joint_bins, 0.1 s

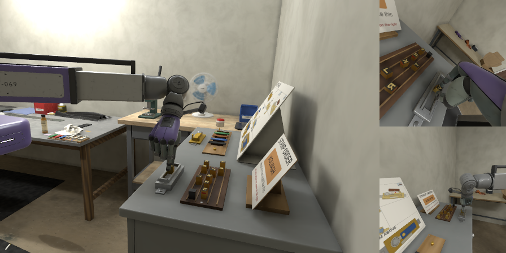R joints -31 90 155 -34 -104 111, 632 223 995, 0 0 -100, 11 -99 0, 0, tips 15 36 122, 16 64 123, 7 32 70, -7 29 64, -17 31 56. Torso joints 706. Base. Camera 870 -349 1260, -30 92 -24, 95 32 4

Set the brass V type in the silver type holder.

128 130 127 128 127 127 33 128 127 128 128 130 127 128 127 130 127 127 130 128 128 130 128 128 128 128
